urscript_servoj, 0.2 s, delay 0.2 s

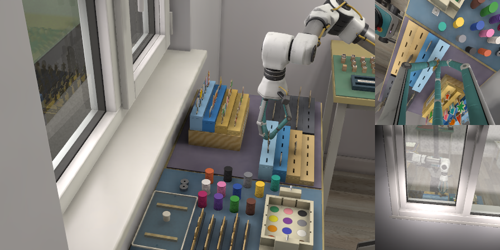R joints 142 4 -93 89 119 -90 79, 604 149 105, 0 0 -100, 100 10 0, 0, tips 0 -7 199, 4 4 199, -4 3 199. Torso joints 95. Base. Camera 453 1395 937, 26 -80 -54, -95 -31 0
servoj([2.4799, 0.0617, -1.6164, 1.5484, 2.0828, -1.5759, 1.3762])
rq_move(255)
set_thumb([0.000, -0.007, 0.199])
set_index([0.004, 0.004, 0.199])
set_middle([-0.004, 0.003, 0.199])
set_torso([0.095])
set_base([0.000, 0.000, 0.0000])

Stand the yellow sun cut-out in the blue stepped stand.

servoj([2.4636, 0.1677, -1.5956, 1.6708, 2.0548, -1.4726, 1.4004])
rq_move(241)
set_thumb([0.000, 0.006, 0.193])
set_index([-0.012, -0.007, 0.192])
set_middle([0.013, -0.008, 0.191])
